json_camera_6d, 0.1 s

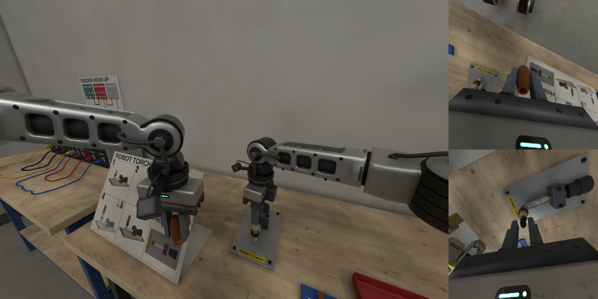R 97 199 459, 0 94 33, 53 -28 80, 20. L -99 172 322, 0 94 34, -98 -8 20, 25. Base. Camera 479, 0 -94 -34
{"right": {"position": [0.097, 0.199, 0.459], "rotation": [-0.849, -0.175, 0.498, 0.528, -0.285, 0.800], "gripper": 0.020}, "left": {"position": [-0.099, 0.172, 0.322], "rotation": [-0.213, 0.328, -0.920, -0.977, -0.077, 0.199], "gripper": 0.025}, "base": [0.000, 0.000, 0.000]}

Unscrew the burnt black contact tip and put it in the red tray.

{"right": {"position": [0.097, 0.199, 0.460], "rotation": [-0.495, -0.296, 0.817, 0.869, -0.171, 0.464], "gripper": 0.020}, "left": {"position": [-0.099, 0.172, 0.322], "rotation": [-0.214, 0.329, -0.920, -0.977, -0.076, 0.200], "gripper": 0.000}, "base": [0.000, 0.000, 0.000]}
